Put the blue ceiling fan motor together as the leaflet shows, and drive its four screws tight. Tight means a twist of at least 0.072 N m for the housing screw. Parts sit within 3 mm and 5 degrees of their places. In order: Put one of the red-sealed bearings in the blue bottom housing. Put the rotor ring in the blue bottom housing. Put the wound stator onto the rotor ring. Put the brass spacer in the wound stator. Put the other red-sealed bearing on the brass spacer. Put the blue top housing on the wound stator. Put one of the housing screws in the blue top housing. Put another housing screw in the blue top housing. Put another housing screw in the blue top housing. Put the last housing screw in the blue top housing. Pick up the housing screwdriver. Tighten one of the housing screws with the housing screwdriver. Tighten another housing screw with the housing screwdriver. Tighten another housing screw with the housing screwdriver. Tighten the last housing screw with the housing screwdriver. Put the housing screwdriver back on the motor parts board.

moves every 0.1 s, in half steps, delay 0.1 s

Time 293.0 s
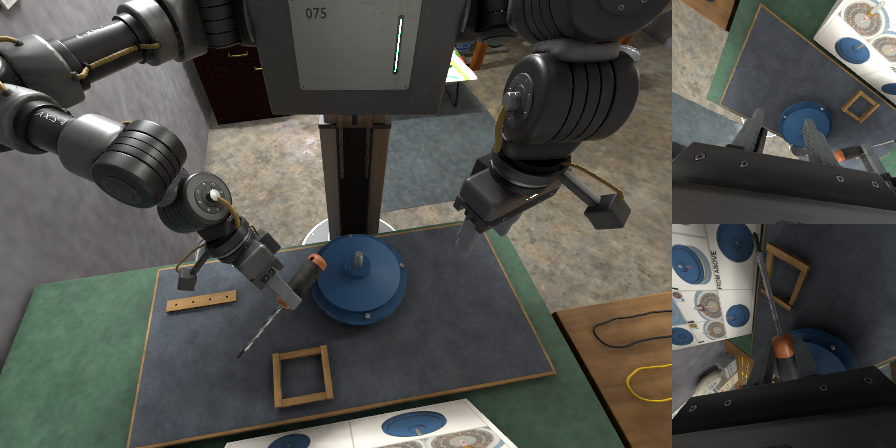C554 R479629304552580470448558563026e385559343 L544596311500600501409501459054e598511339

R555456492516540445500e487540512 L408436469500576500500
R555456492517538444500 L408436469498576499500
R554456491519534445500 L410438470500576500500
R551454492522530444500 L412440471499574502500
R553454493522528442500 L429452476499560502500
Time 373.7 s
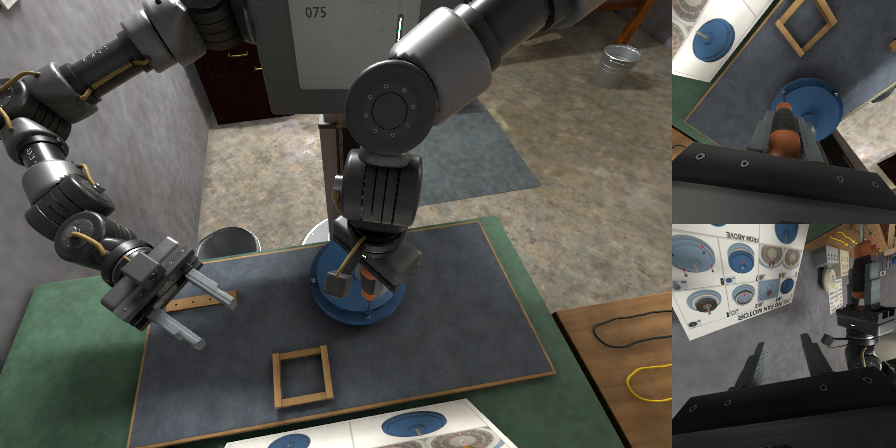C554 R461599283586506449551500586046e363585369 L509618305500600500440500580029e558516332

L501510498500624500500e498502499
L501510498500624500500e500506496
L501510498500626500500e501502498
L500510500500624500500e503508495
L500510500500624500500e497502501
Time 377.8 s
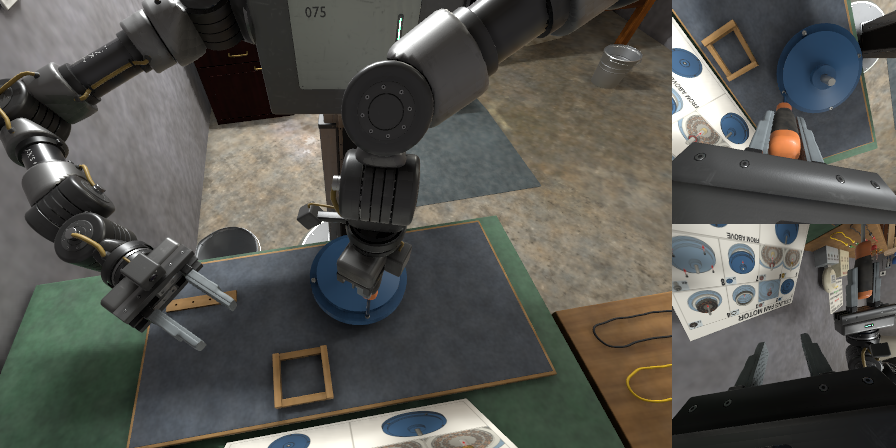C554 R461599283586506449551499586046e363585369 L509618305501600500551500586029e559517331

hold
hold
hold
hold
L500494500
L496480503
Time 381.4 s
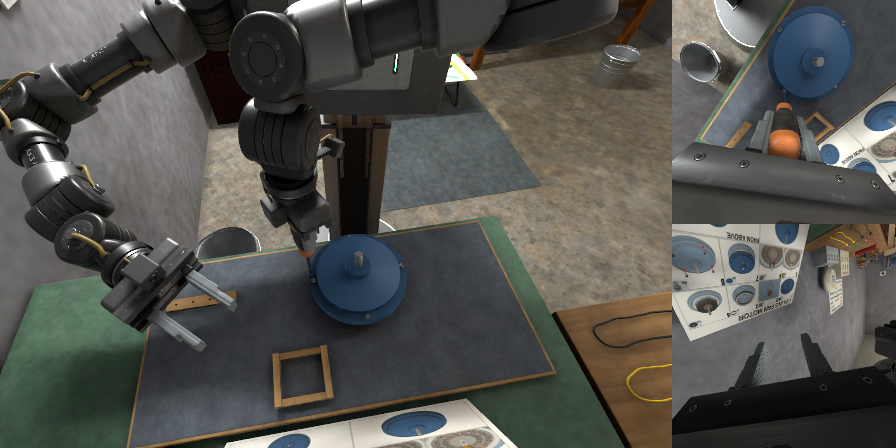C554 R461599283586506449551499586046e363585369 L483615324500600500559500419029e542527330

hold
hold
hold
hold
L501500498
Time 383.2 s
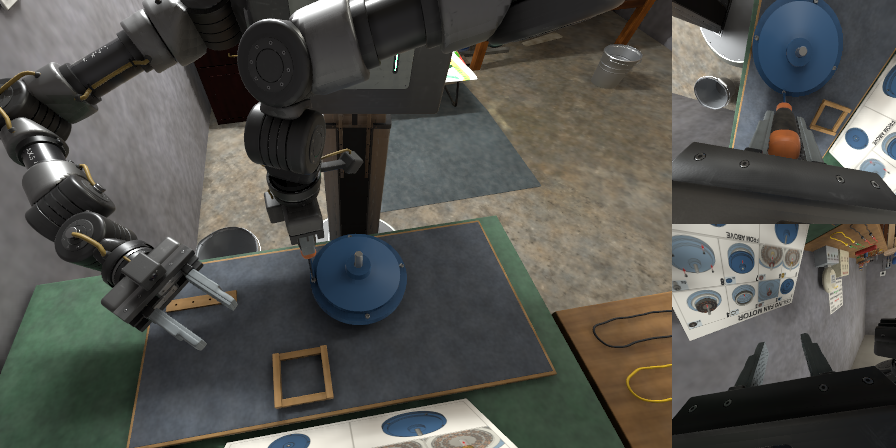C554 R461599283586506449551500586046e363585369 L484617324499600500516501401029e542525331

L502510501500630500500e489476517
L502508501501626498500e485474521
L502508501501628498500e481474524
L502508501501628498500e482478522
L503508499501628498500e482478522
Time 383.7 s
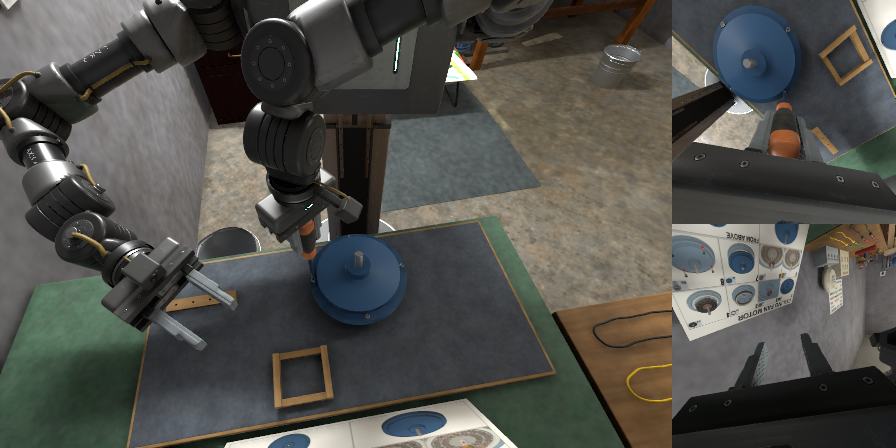C554 R461599283586506449551500586046e363585369 L484617324499600500422500438029e540519336

L503508499499628497500e486490511
L503508499498628499500e487496507
L501508498498628499500e493502501
L501508498501628498500e495502502
L501508498498628499500e493502501
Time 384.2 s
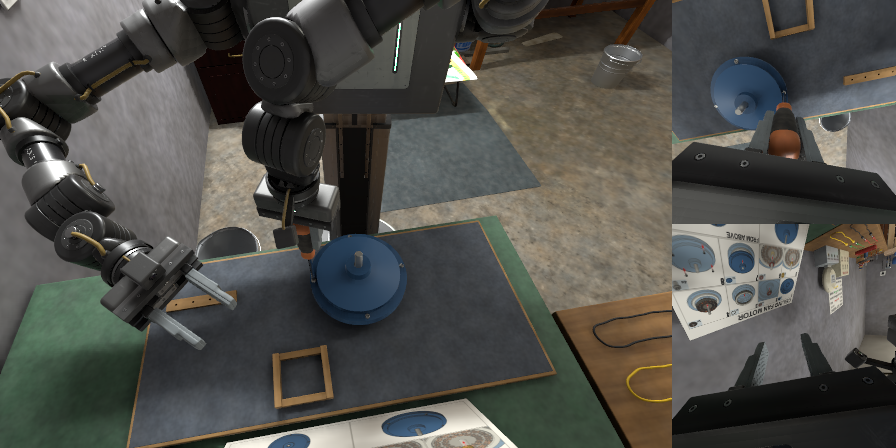C554 R461599283586506449551500586046e363585369 L484617324500600500407500537029e538515339

L501508498498628499500e496504500
L501508498498628499500e495502502
L501508498498628499500e498504499
L501508498500628500500e497502501
L501508498500628500500e498504499
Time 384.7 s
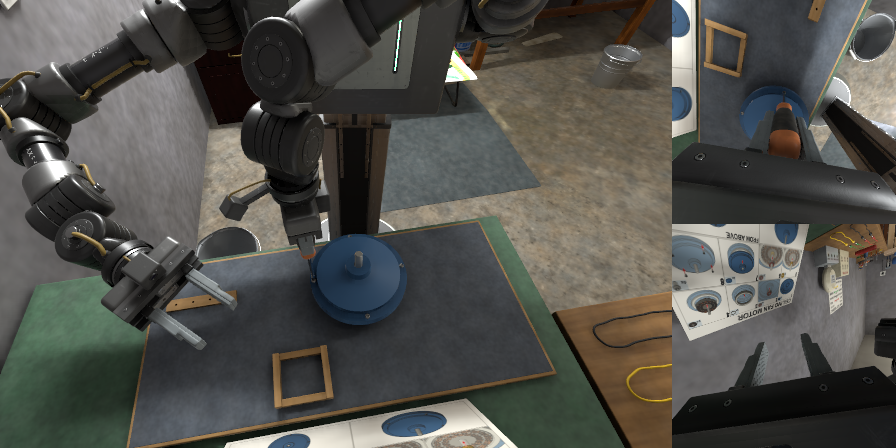C554 R461599283586506449551500586046e363585369 L483617324500600500486500599029e537515339

L501508498500628500500e499504497
L500508500498628499500e498502499
L500508500500628500500e500504496
L500508500500628500500e497500501
L501508498500620500500e494492508
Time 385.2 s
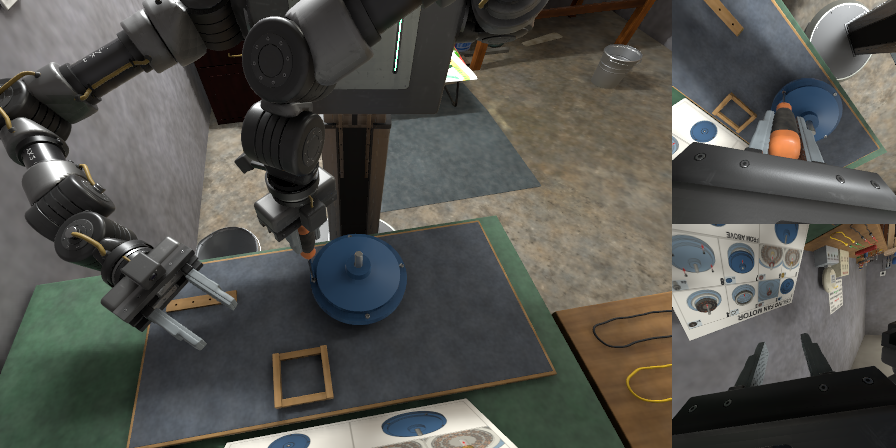C554 R461599283586506449551500586046e363585369 L483617324500600500580500561029e537515339

L500508500500582500500
hold
L500508500500508500500
hold
hold
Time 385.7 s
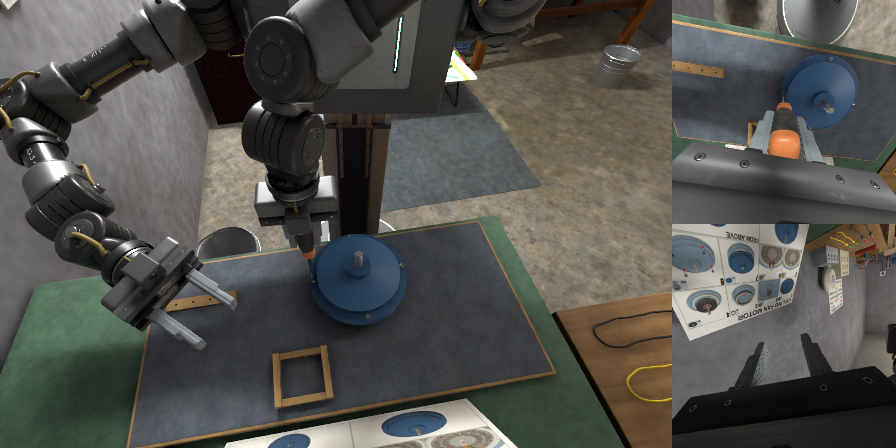C554 R461599283586506449551500586046e363585369 L483617324500600499600500509029e536513341

L500498500
L500490500500496500500
L498488499500478500500
L501492498500452500500
L500496500500420500500
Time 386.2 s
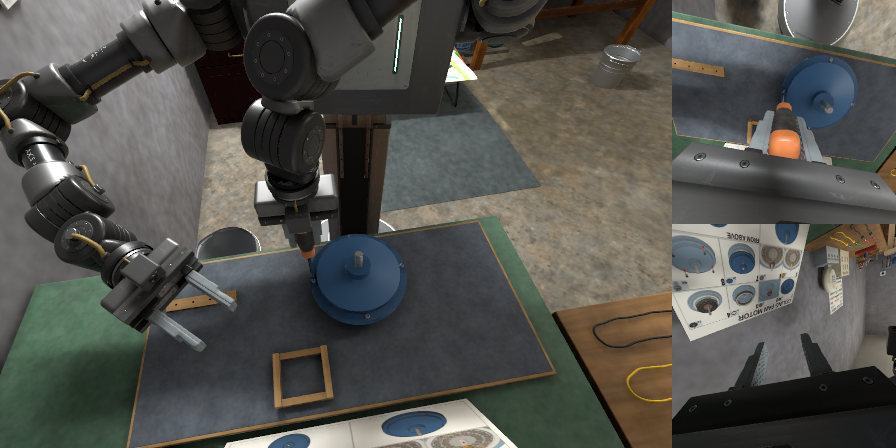C554 R461599283586506449551499586046e363585369 L483616324500600500599500514029e537513341

L503498499500394500500
L501500498500382500500
L503502499500378500500
L500500500500378500500
L502498501498376499500
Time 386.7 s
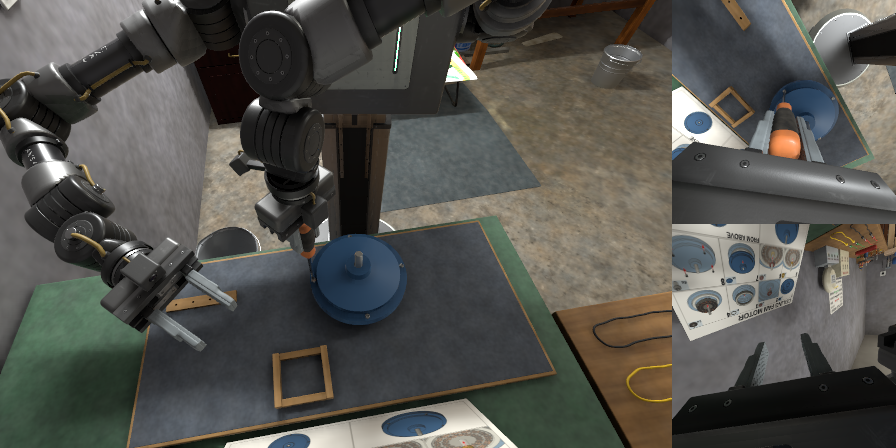C554 R461599283586506449551500586046e363585369 L484616324500600500557500582029e540518336

L501498503500378500500e505522485
L502500501500378500500
L502500501500376500500
L502500501500376500500
L502500501500376500500
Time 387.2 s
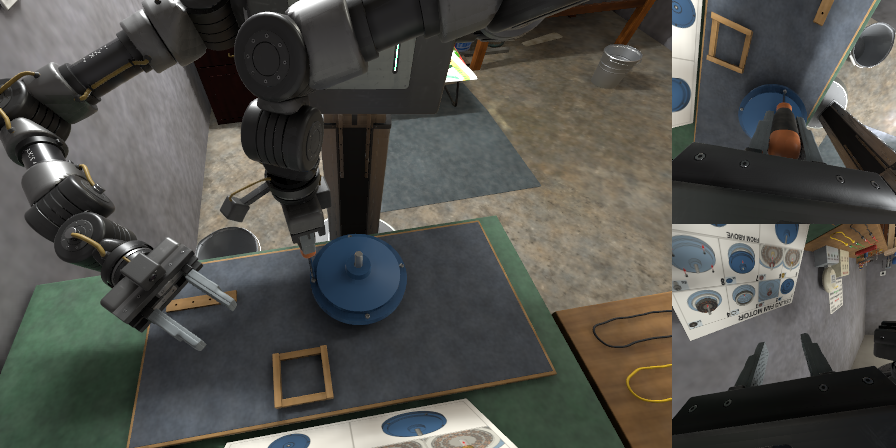C554 R461599283586506449551500586046e363585369 L484616324500600500459500591029e542524332

L501500503500378500500e503518490
L499500502500378500500e498504499
L499500502500378500500e497500501
L499500502500378500500e499498502
L501498503500378500500
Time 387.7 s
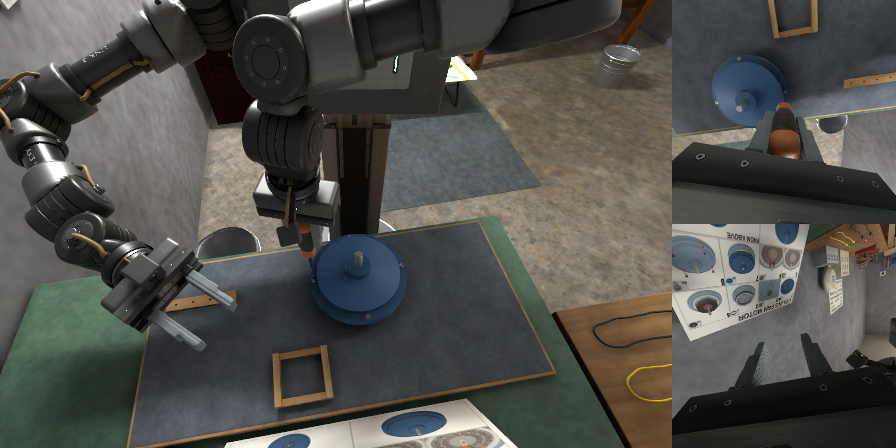C554 R461599283586506449551500586046e363585369 L484616324500600500401500512029e543527330

L502500501500378500500e499498502
L500500500500376500500
L500498500500376500500e498494504
L499498502500376500500e498502499
L499498502500376500500e499496502
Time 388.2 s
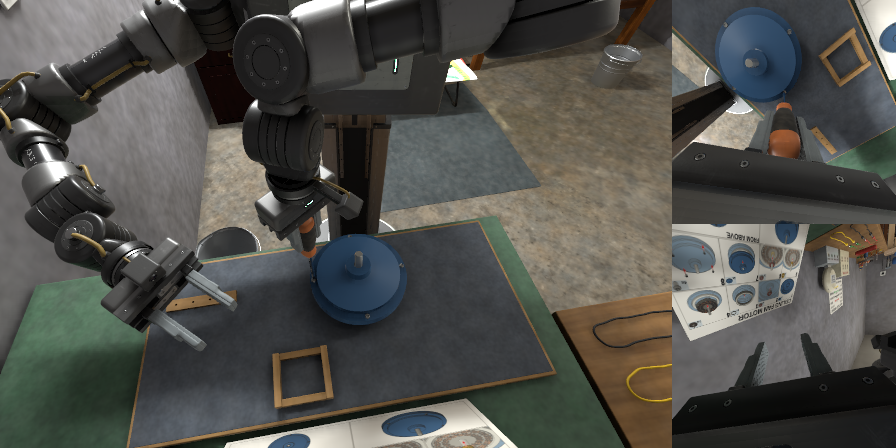C554 R461599283586506449551500586046e363585369 L484616324500600500438500422029e543528330

L499500502502384501500e501502498
L500500500502422501500
hold
hold
L500498500500500500500
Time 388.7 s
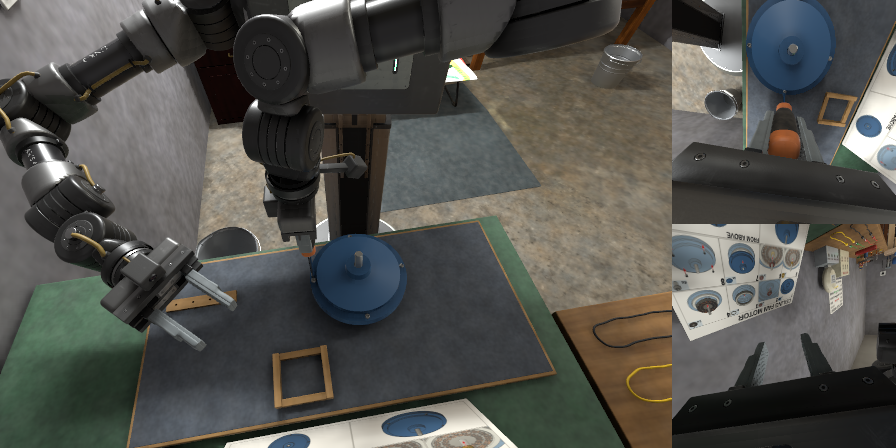C554 R461599283586506449551500586046e363585369 L484616324499600501508501400029e543528330

hold
L500502500
L500506500
L500510500
L502512501
L502510501500512500500
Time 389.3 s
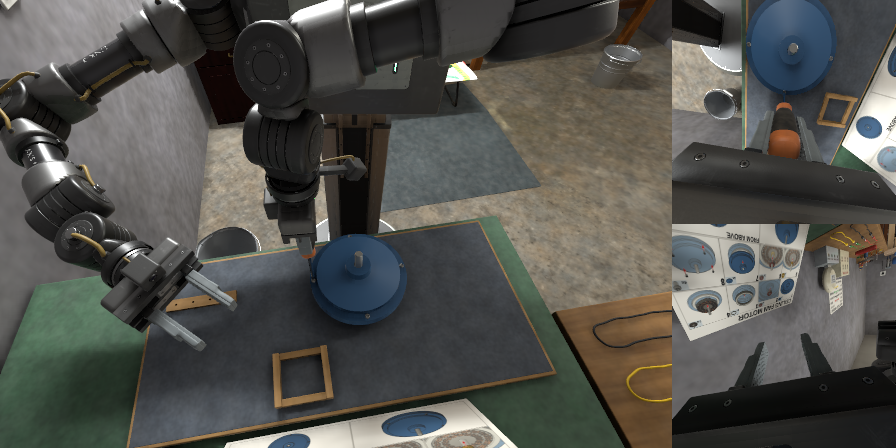C554 R461599283586506449551500586046e363585369 L483617324500600501508501400029e543529329

L502508501500534500500
L502508501500566500500
L502508501501596498500e492480512
L503508499501616498500e489474517
L503508499501624498500e488472519
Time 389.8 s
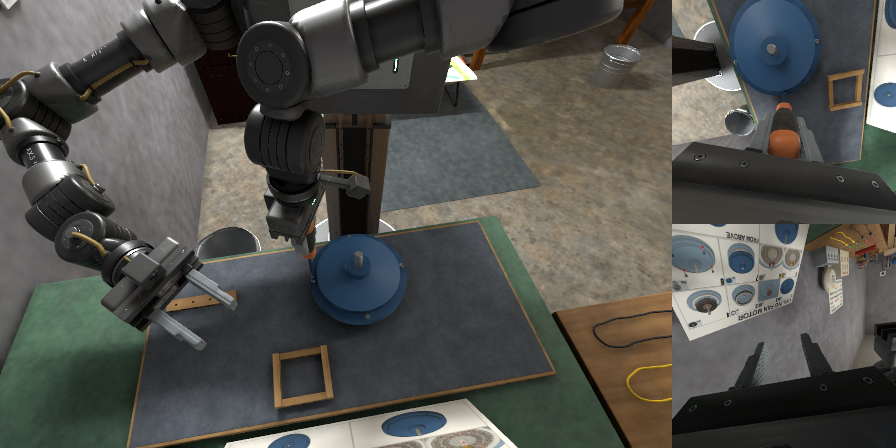C554 R461599283586506449551500586046e363585369 L484617324499600500462500408029e542527330

L502508501501624498500e488476519
L502508501498624499500e487476518
L503508499498624499500e486476520
L503508499501624498500e486476520
L501508498501624498500e483478521
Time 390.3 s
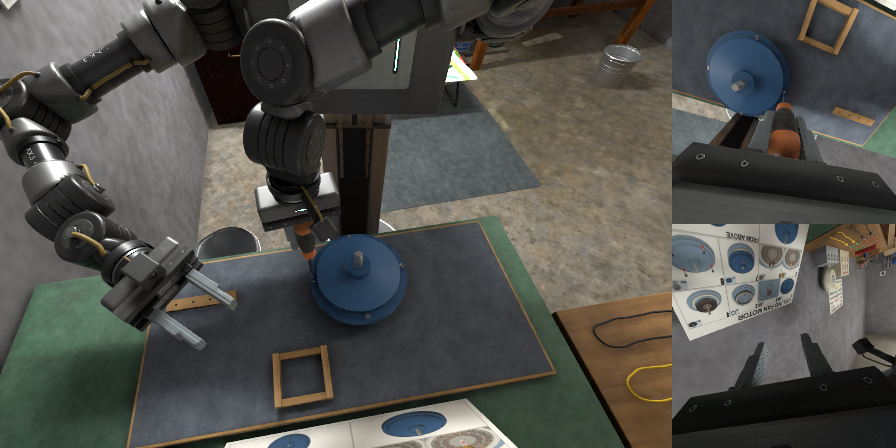C554 R461599283586506449551500586046e363585369 L484617324500600500401500484029e540520335

L501508498499624497500e482478522
L503508499498624499500e485484517
L503508499498626499500e491492509
L501508498498624499500e496502500
L502508496500624500500e496504500
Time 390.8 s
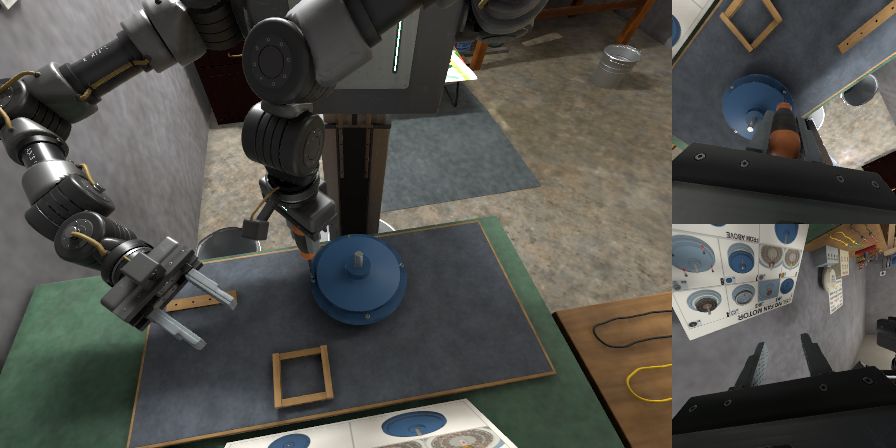C554 R461599284586506449551500586046e363585369 L483617324500600500435500576029e537515339

L502508496500624500500e499506497
L501508498498624499500e499504497
L501508498498626499500e499504497
L501508498498626499500e498502499
L501508498500624500500e500500500
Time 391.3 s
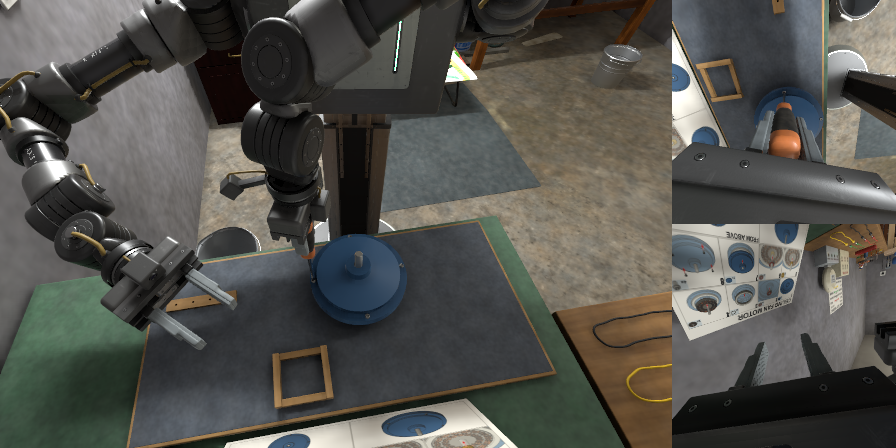C554 R461599283586506449551500586046e363585369 L483617324500600500531500595029e537515339

L501508498500624500500e502504496
L501508498500624500500
L500508500499624502500
L500504500499600502500
L500494500500558500500
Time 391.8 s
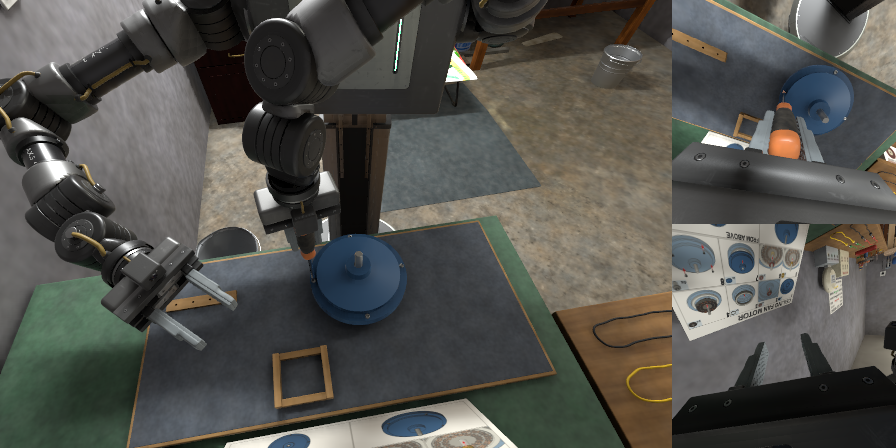C554 R461599283586506449551500586046e363585369 L484617324499600500597501524029e537514340

L498490499500508500500
L498490499500468500500
L502494501500434500500
L503498499500406500500
L503500499500386500500
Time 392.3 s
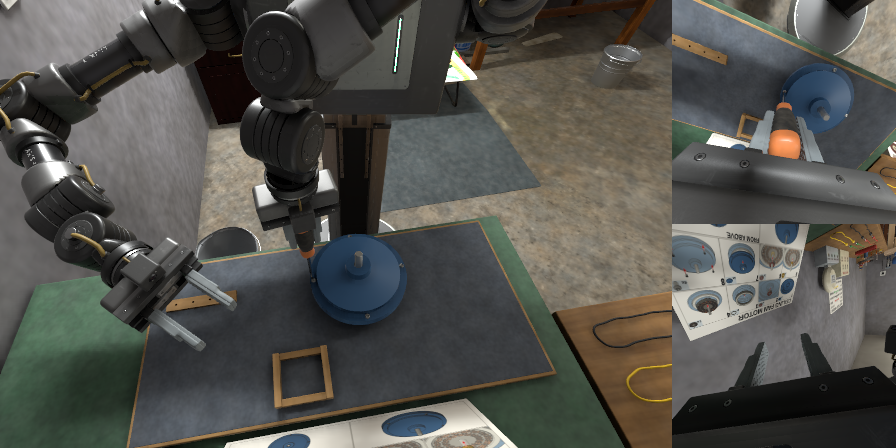C554 R461599283586506449551500586046e363585369 L483616324500600500593500537029e537513341

L501500498500380500500
L500500500500378500500
L500498500500376500500
L502500501500376500500
L502500501500378500500
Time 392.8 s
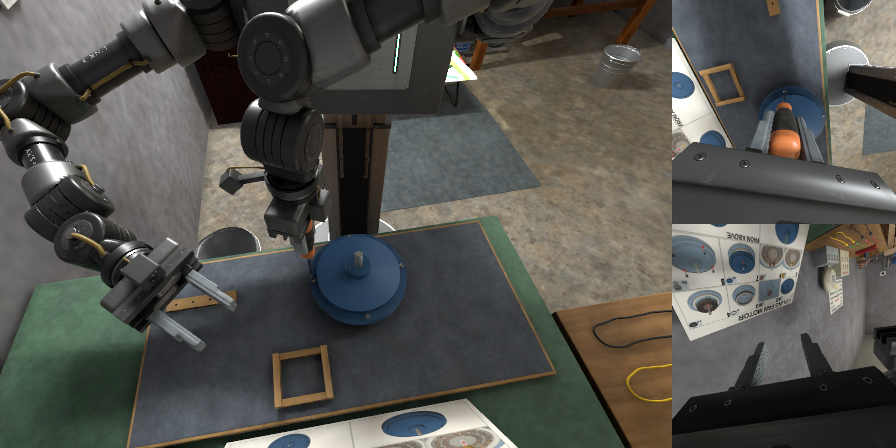C554 R461599283586506449551500586046e363585369 L483616324500600500518500598029e540519335

L502500501500378500500
L502500501501378498500
L502500501501378498500e502516492
L500500500500378500500
L499498502498378499500
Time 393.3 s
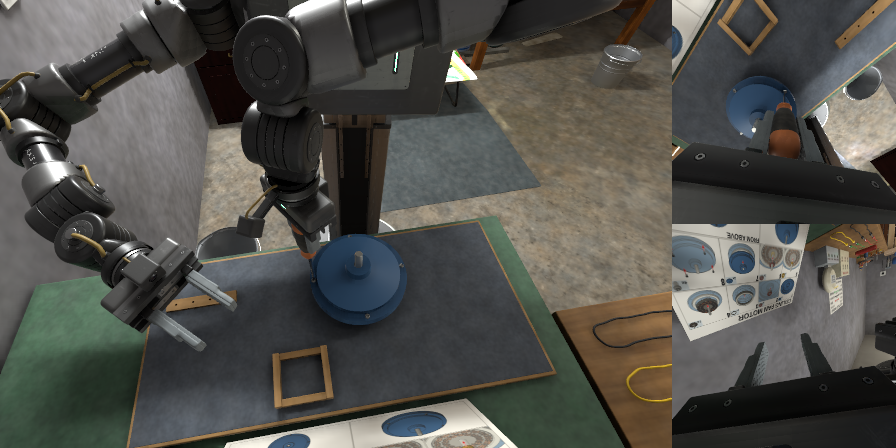C554 R461599283586506449551499586046e363585369 L484616324501600500426500567029e542525331

L501500503500376500500e502514492
L501500503500378500500e501502498
L502500501500376500500e500498500
L500500500500378500500e500500500
L500500500500376500500e500500500
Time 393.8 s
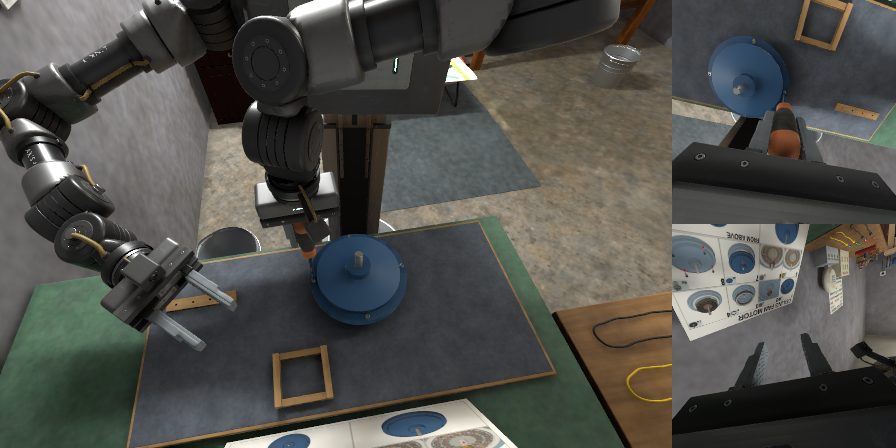C554 R461599283586506449551500586046e363585369 L484616324500600500404500472029e542528330

L499500502500376500500e500500500
L501498503500376500500
L499498502500378500500e500500500
L500500500500378500500e500500500
L500500500500402500500e498494504
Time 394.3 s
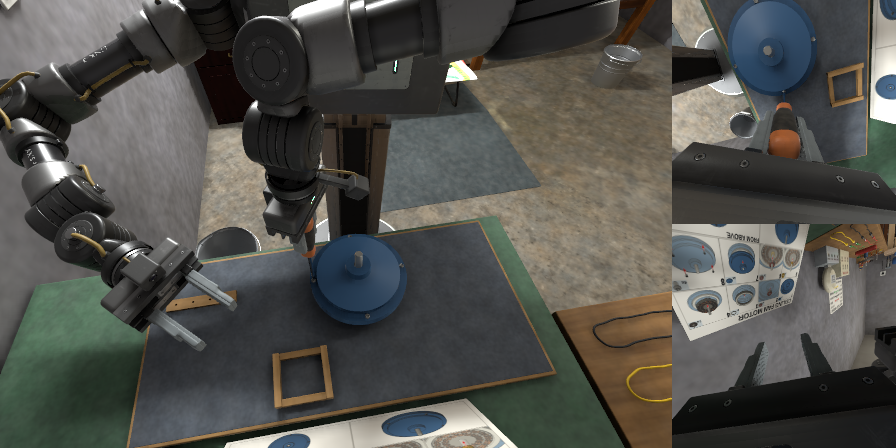C554 R461599283586506449551500586046e363585369 L484616324500600500474500403029e543529329

L499500502502444501500
hold
hold
hold
L503502499
L503504499
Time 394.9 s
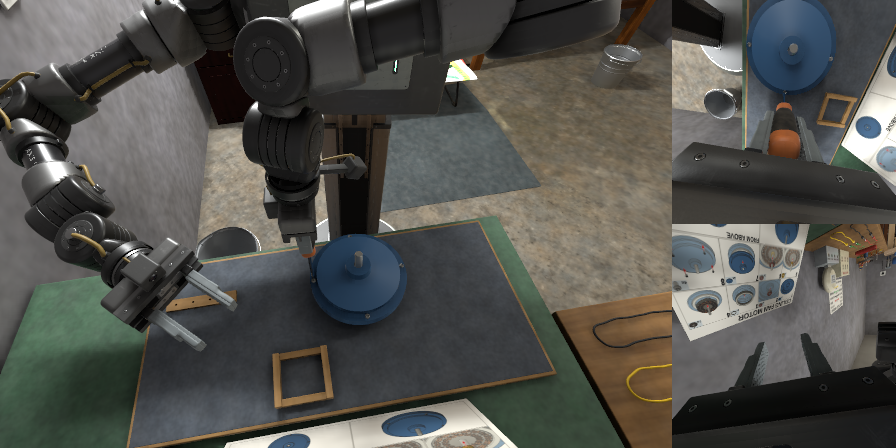C554 R461599283586506449551500586046e363585369 L484616324499600501509501400029e543528330

L503510499
L500512500498504499500
L500510500500524500500
L502506501500548500500
L503506499500582500500
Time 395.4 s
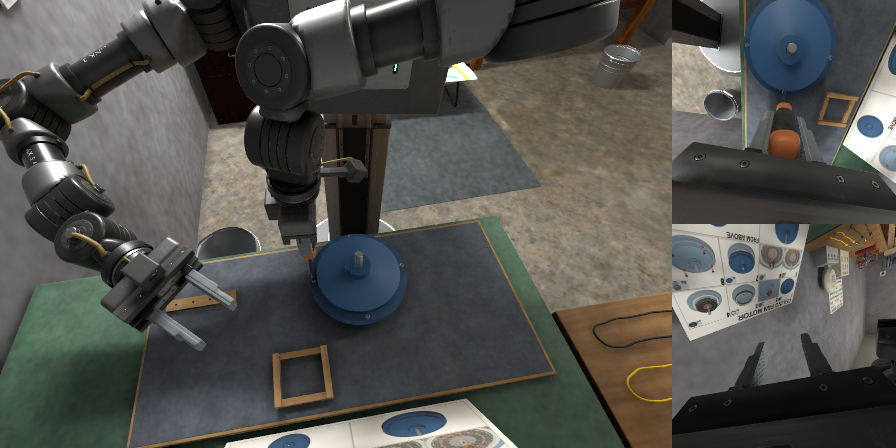C554 R461599283586506449551500586046e363585369 L484617324499600500503500400029e543529329

L503508499500606500500e490476515
L503508499499620497500
L502508501499622497500
L502508501499624497500
L503508499499624497500
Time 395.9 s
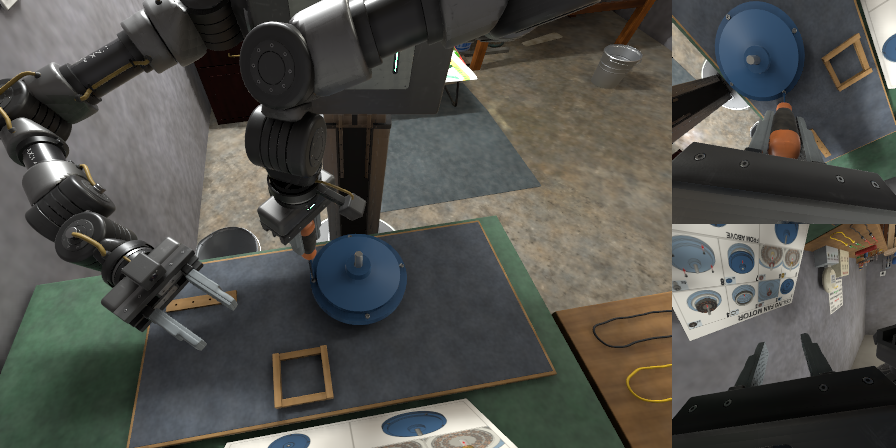C554 R461599283586506449551500586046e363585369 L484617324499600501429500430029e542523332

L503508499498626499500e485472521
L504508497498626499500e481472524
L503508499499624497500
L501508498499624497500
L501508498499624497500e487490512
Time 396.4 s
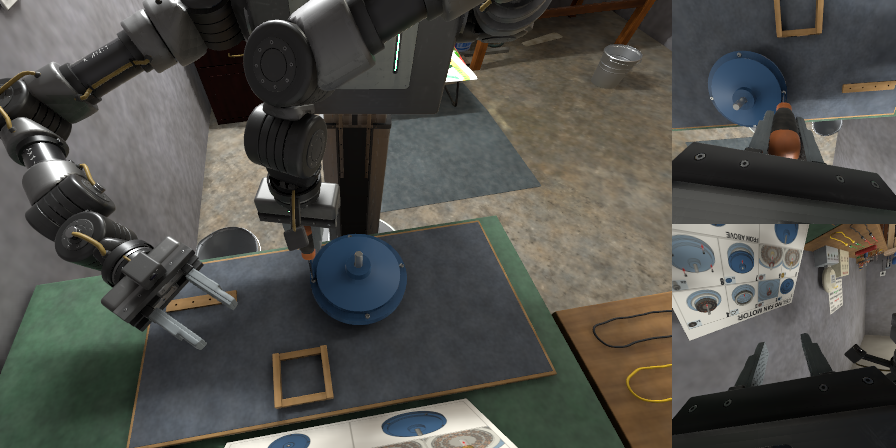C554 R461599284586506449551500586046e363585369 L484617324499600501403499525029e539517337

L504508497498624499500e495500502
L504508497498626499500e496502500
L504508497498626499500e497502501
L501508498498624499500e494498504
L501508498498622499500e496502500
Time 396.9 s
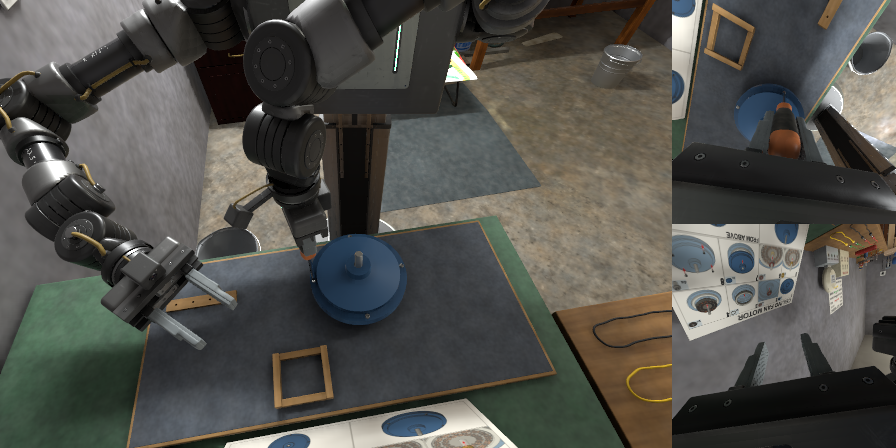C554 R461599283586506449551500586046e363585369 L484617324500600501471499596029e538516339

L501508498498624499500e496502500
L501508498498624499500e499506497
L501508498497624501500e497500501
L501508498497626501500e498502499
L501508498498626499500
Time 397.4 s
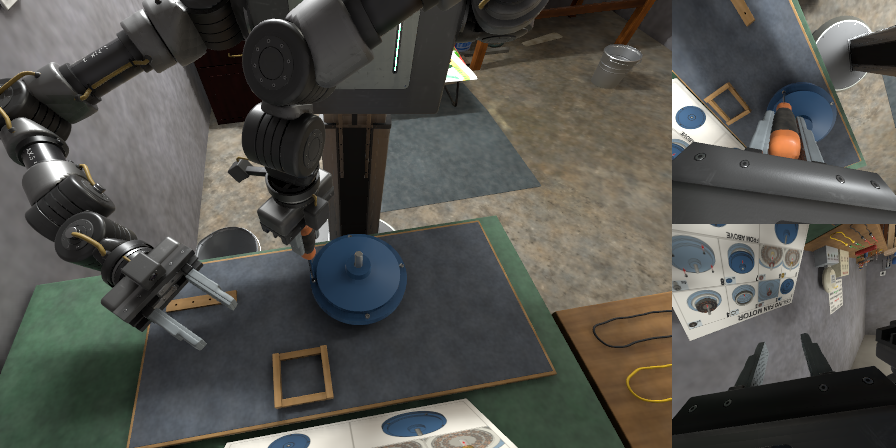C554 R461599283586506449551500586046e363585369 L484617324500600500566500575029e538515339

L501506498498616499500
L501498498498578499500
L501490498498534499500
L501488498500486500500
L501492498500452500500
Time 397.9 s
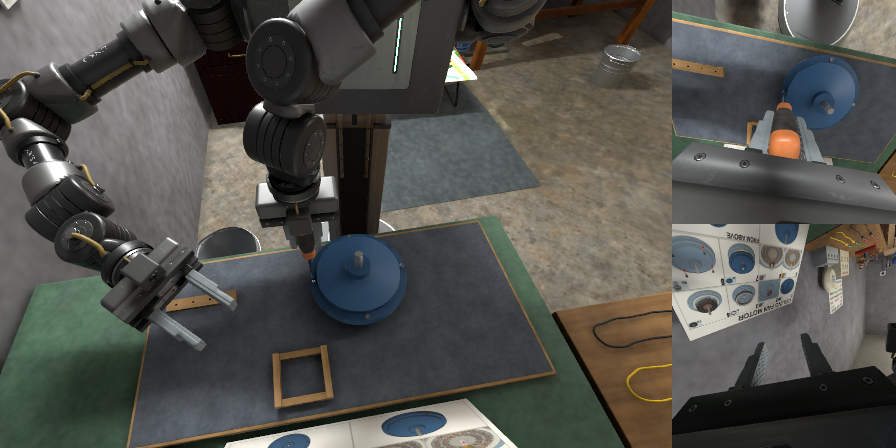C554 R461599283586506449551500586046e363585369 L484617324500600500600500510029e537513341

L500498500500418500500
L500500500500394500500
L500500500500382500500
L500500500500380500500
L503498499500378500500
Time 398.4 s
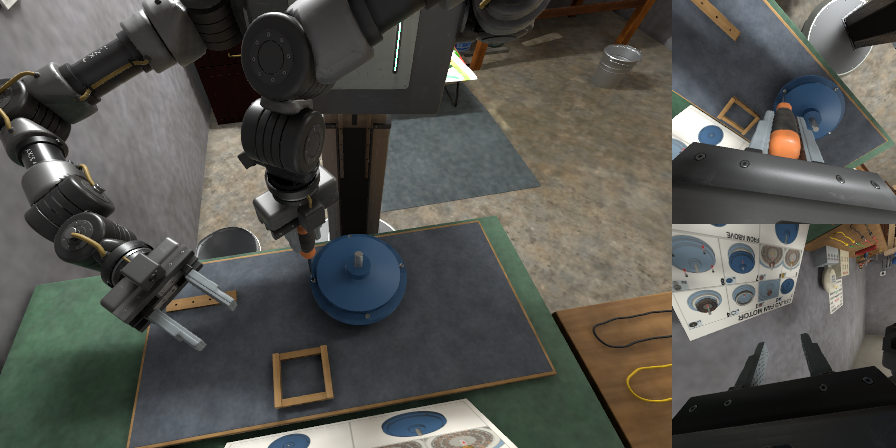C554 R461599283586506449551500586046e363585369 L484616324500600500572500570029e539516338

L502498501500376500500
L502500501500376500500
L500500500500378500500
L500500500500378500500e505522487
L502500501501378498500
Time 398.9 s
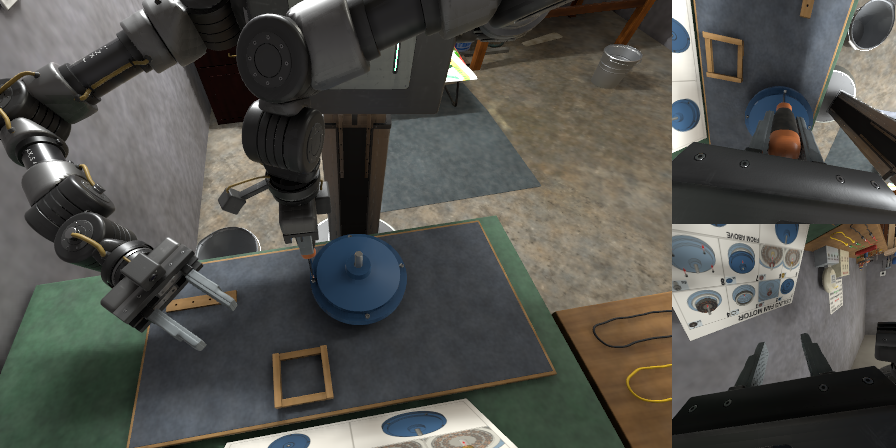C554 R461599283586506449551500586046e363585369 L484616324500600500478500598029e541523333

L502500501501378498500e501514494
L502500501500376500500
L501500503498376499500
L501500503498376499500e500508496
L499500502500376500500
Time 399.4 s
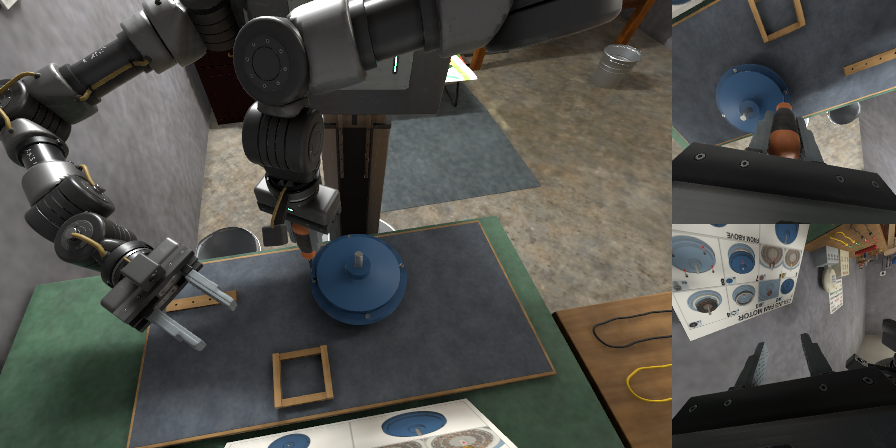C554 R461599283586506449551500586046e363585369 L484616324500600500405500532029e543528330

L500498500500378500500e501494503
L501500503500378500500
L502498501500378500500e501494503
L499500502500378500500e501502498
L500498500500376500500e501494503
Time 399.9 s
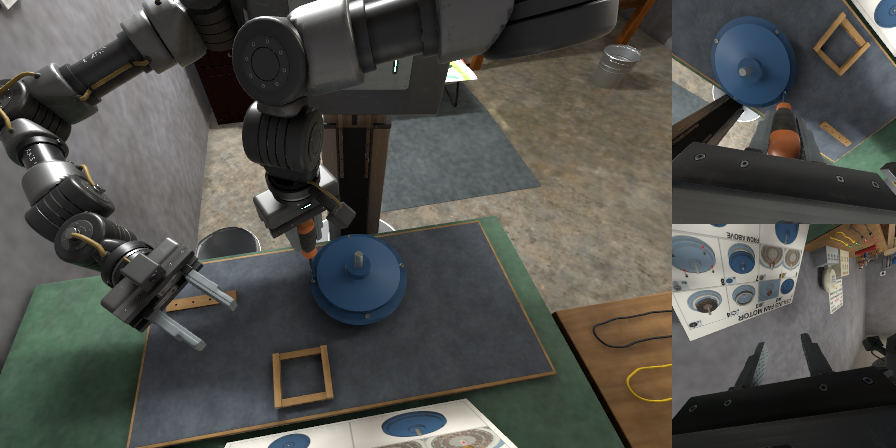C554 R461599283586506449551500586046e363585369 L484616324500600500423500436029e543528330

L499500502500378500500e500500500
L500500500500386500500
L500500500500424500500
L500500500502466501500
hold
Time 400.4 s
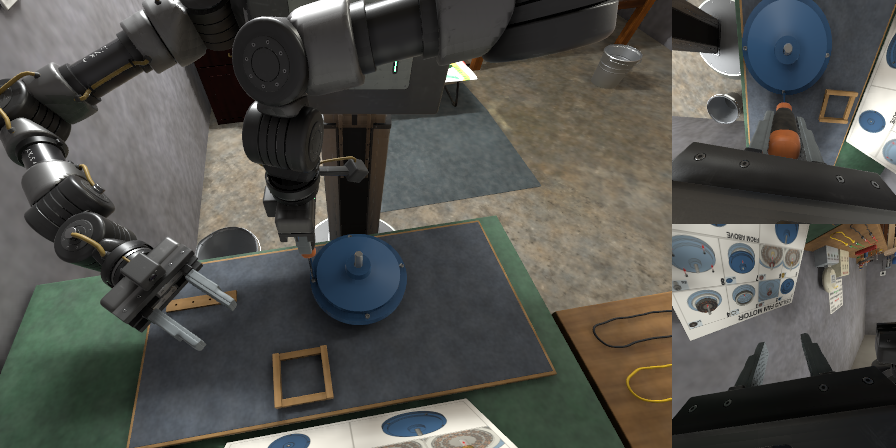C554 R461599283586506449551500586046e363585369 L484616324500600500505500400029e543529329

hold
L502498501500500500500
L502500501
L499504502
L499510502
L499514502
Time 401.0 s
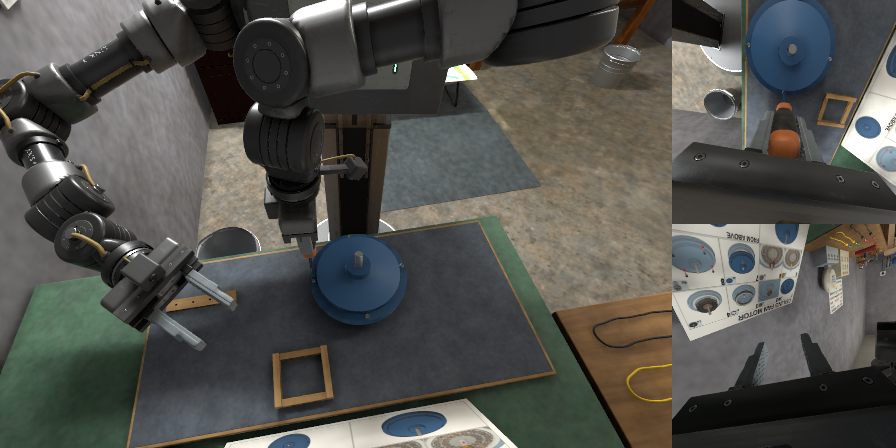C554 R461599283586506449551500586046e363585369 L484616324500600501508501400029e543530329

L500512500500512500500
L502508501500534500500
L502508501500566500500e496486507
L502508501500596500500e494478513
L500508500501616498500e490474515
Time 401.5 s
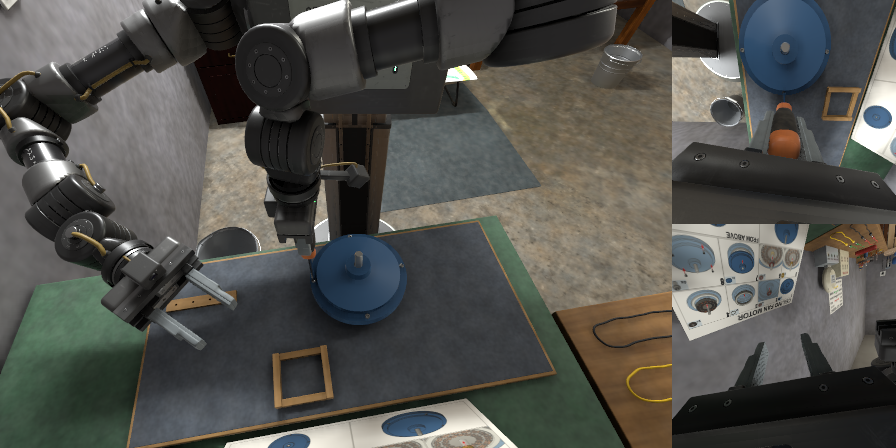C554 R461599283586506449551500586046e363585369 L484617324499600500488500401029e543529329

L500508500501622498500e487476516
L500508500501624498500
L502508501500626500500
L503508499500626500500
L503508499500626500500
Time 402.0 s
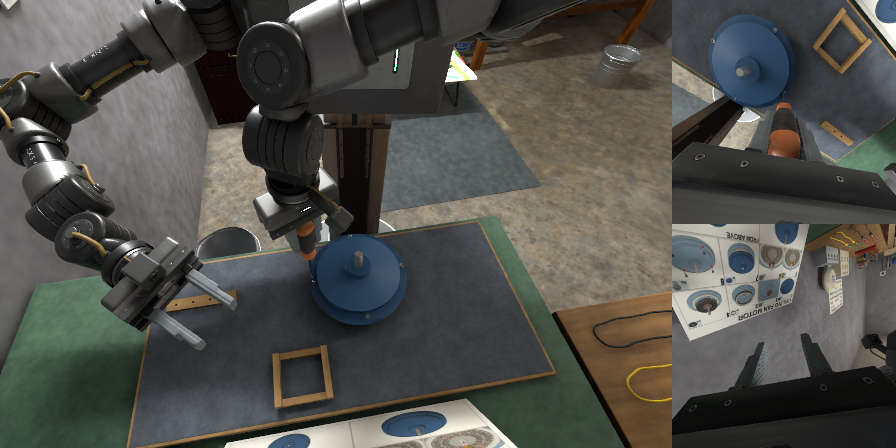C554 R461599283586506449551500586046e363585369 L483617324500600501411500455029e541523333

L503508499499624497500e482474522
L500508500499624497500e480472526
L500508500498624499500e478474527
L501508498498626499500e486486515
L503508499498626499500e492494507
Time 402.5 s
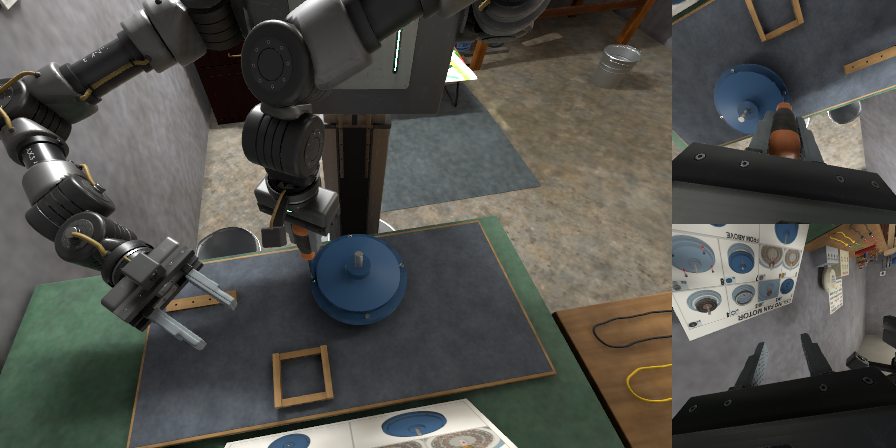C554 R461599283586506449551500586046e363585369 L483617324500600500415500553029e538516338

L501508498498626499500e496504498
L501508498500624500500e496500503
L501508498500624500500e498504499
L501508498498626499500e498502499
L501508498498624499500e499504497
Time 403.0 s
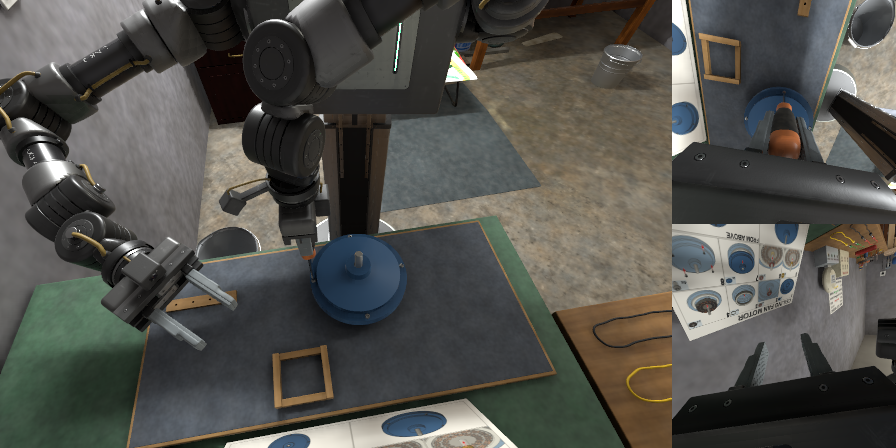C554 R461599283586506449551500586046e363585369 L484617324500600500501500600029e537515339

L501508498500624500500e501506494
L501508498500624500500e498502499
L501508498500624500500e501504498
L501508498500624500500e496500503
L500504500500600500500e497494505
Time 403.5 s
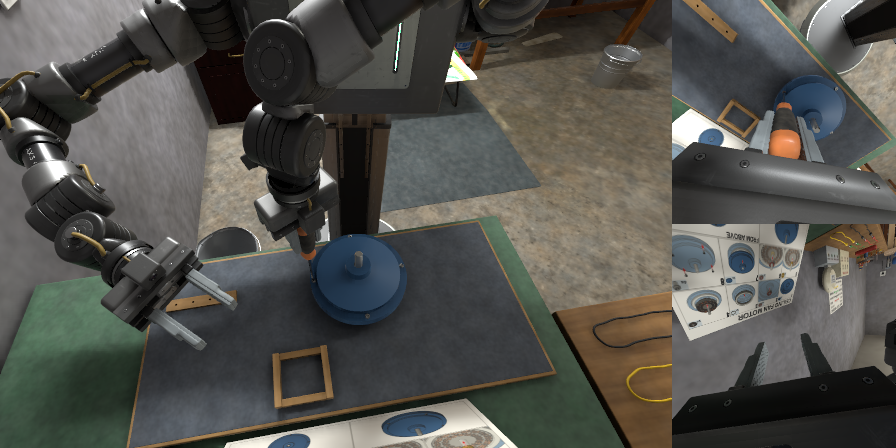C554 R461599283586506449551500586046e363585369 L484617324500600500586500552029e537515339

L500494500500558500500
L500490500498508499500
L500488500500470500500
L500494500500436500500
L500498500500406500500
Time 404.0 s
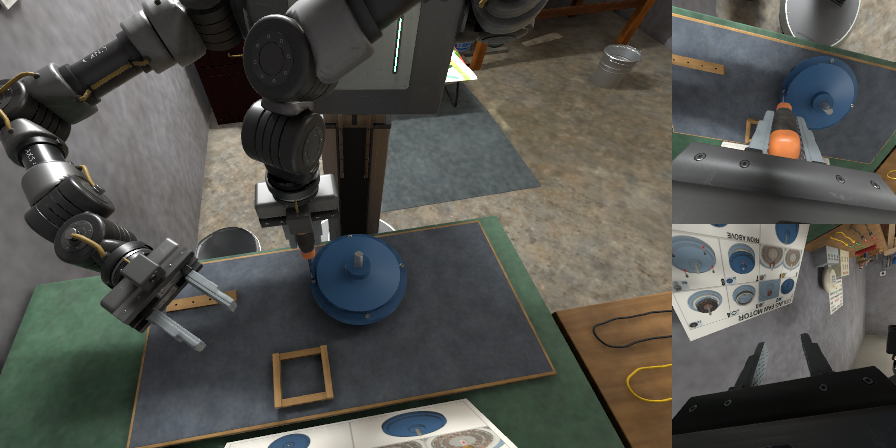C554 R461599283586506449551499586046e363585369 L483616324500600500598500517029e537514340

L503500499500386500500
L503500499500378500500
L500500500500376500500
L500500500500378500500
L499500502500378500500
